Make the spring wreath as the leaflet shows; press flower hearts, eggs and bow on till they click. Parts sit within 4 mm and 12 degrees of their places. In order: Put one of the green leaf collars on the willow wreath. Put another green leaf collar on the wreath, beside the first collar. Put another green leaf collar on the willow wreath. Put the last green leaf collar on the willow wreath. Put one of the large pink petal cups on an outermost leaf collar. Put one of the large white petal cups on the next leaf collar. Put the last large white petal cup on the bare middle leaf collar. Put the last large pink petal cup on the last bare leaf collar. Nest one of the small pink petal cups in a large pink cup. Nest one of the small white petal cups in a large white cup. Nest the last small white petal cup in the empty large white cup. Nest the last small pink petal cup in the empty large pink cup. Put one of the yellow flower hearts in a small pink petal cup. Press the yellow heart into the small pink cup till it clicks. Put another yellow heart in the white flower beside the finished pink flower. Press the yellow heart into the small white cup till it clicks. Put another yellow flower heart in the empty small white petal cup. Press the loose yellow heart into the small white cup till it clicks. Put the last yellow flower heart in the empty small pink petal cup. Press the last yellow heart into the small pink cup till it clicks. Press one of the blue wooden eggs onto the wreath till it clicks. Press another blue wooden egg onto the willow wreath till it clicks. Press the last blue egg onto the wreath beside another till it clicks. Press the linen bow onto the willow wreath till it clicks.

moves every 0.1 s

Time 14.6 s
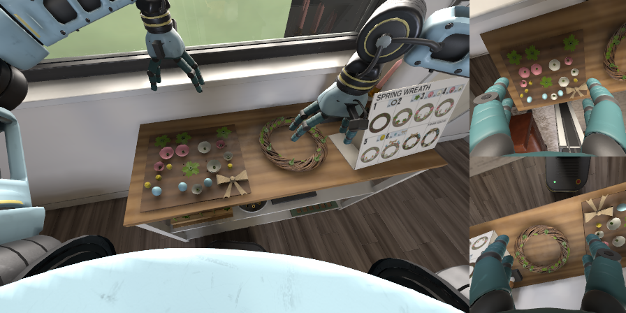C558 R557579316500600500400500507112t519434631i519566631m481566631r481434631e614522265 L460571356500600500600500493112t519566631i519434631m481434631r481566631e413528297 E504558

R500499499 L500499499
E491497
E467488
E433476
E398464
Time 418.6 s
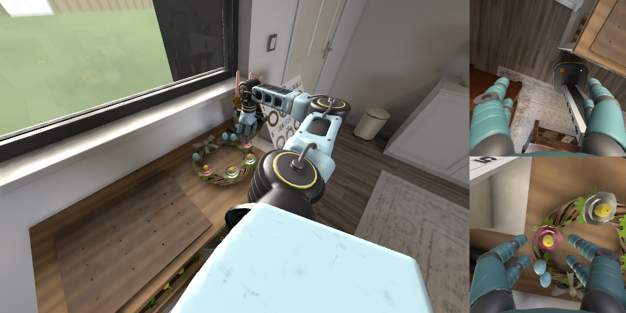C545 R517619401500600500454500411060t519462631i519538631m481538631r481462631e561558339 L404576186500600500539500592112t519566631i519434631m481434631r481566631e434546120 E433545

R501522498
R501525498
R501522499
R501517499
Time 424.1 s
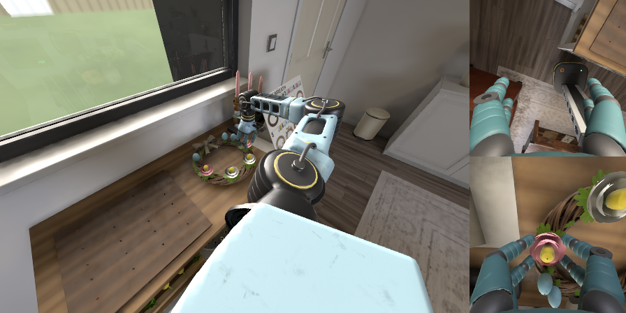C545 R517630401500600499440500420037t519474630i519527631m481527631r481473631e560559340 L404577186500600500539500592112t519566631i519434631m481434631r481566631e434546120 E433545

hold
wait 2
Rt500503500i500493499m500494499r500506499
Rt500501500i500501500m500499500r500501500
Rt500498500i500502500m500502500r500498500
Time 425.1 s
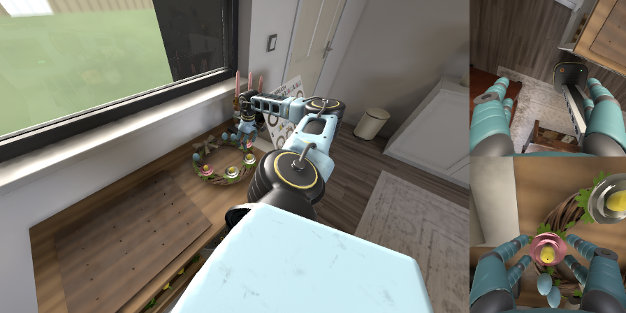C545 R517630401500600499440500420058t519463631i519537631m481537631r481463631e560559340 L404576186500600500539500592112t519566631i519434631m481434631r481566631e434546120 E433545

Rr500497500
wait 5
R500498499
R500493499
R501484499
R500472495
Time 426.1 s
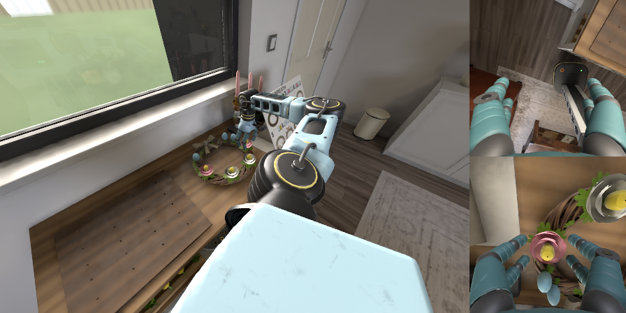C545 R517628401500600500440500420060t519462631i519538631m481538631r481462631e560559340 L404576186500600500539500592112t519566631i519434631m481434631r481566631e434546120 E433545

R498460488
R495454476
R492455463
R490460452500500500500e521503482
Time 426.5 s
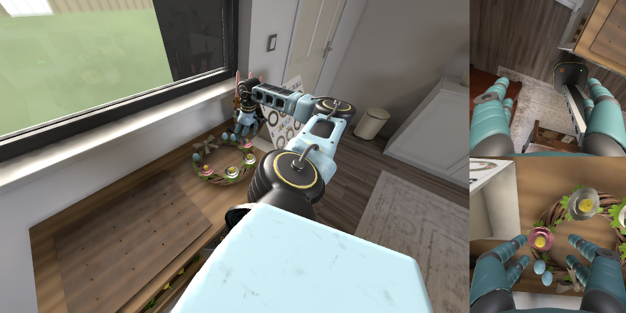C545 R515615396500600500440500420060t519462631i519538631m481538631r481462631e564558337 L404576186500600500539500592112t519566631i519434631m481434631r481566631e434546120 E433545

R488464446e520503482
R488468447e517503484
R489472452e513503487
R492478461e507504492
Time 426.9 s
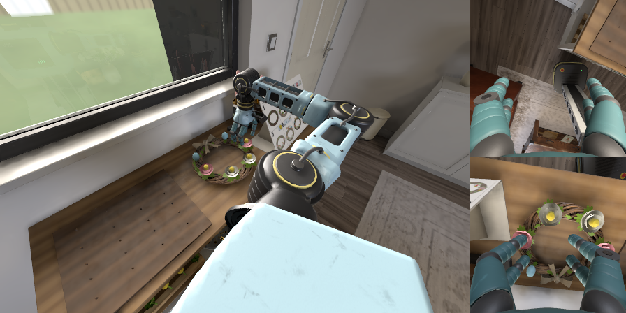C545 R511604380500600501440501420060t519462631i519538631m481538631r481462631e570558331 L404576186500600500539500592112t519566631i519434631m481434631r481566631e433546121 E433545

R494484471e504503495
R497490481e501501498
R498495489
hold
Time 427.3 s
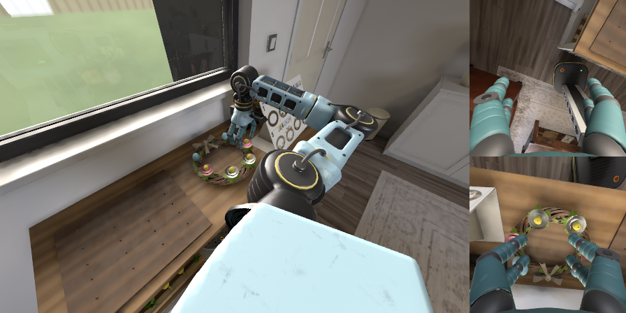C545 R509600372500600501440500420060t519462631i519538631m481538631r481462631e571560330 L404576186500600500539500592112t519566631i519434631m481434631r481566631e434546120 E433545

hold
hold
hold
hold
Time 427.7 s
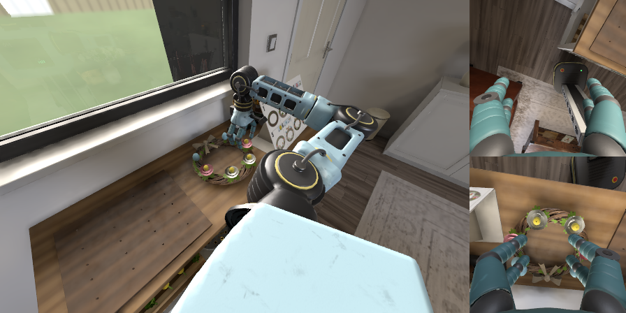C545 R509600372500600500440500420060t519462631i519538631m481538631r481462631e571560330 L404576186500600500539500592112t519566631i519434631m481434631r481566631e434546120 E433545

hold
hold
hold
hold
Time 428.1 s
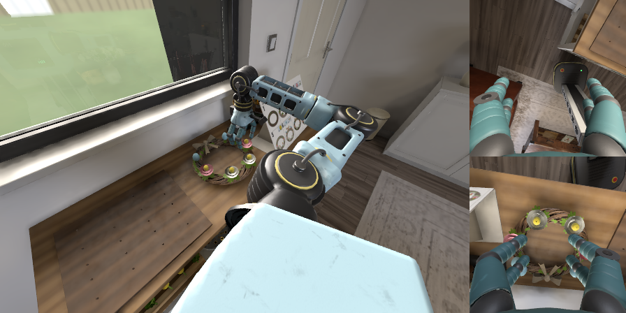C545 R509600372500600500440500420060t519462631i519538631m481538631r481462631e571560330 L404576186500600500539500592112t519566631i519434631m481434631r481566631e434546120 E433545

done
